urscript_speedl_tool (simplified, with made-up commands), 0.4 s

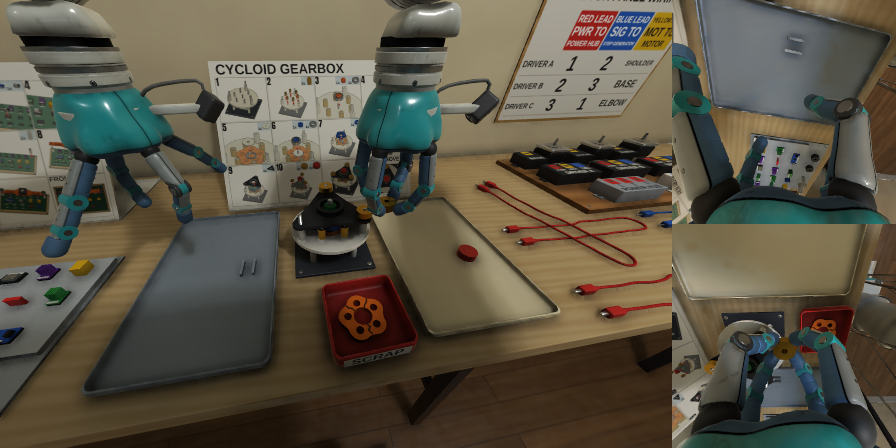R 65 154 244, 0 100 0, -61 0 -79, 19, tips 0 -16 123, 17 0 123, 0 17 122, -16 0 123. L -215 154 232, -1 100 0, 91 1 -42, 62, tips 0 37 123, 96 0 108, 0 -38 123, -95 0 110. Base. Head -10 38. Camera 286, 0 62 79, 100 0 0

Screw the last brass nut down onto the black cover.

right: speedl(in_tool([-0.165, 0.073, -0.003, 0.01, -0.01, -1.94]), a=5)
right: rq_move(246)
right: set_thumb([0.000, 0.000, 0.000])
right: set_index([0.000, 0.000, 0.000])
right: set_middle([0.000, 0.000, 0.000])
right: set_ring([0.000, 0.000, 0.000])
left: speedl(in_tool([0.000, 0.000, 0.000, 0.00, 0.00, 0.00]), a=5)
left: rq_move(130)
left: set_thumb([0.000, 0.000, 0.000])
left: set_index([0.000, 0.000, 0.000])
left: set_middle([0.000, 0.000, 0.000])
left: set_ring([0.000, 0.000, 0.000])
set_base([0.000, 0.000, 0.000])
set_head([0.00, 0.00])
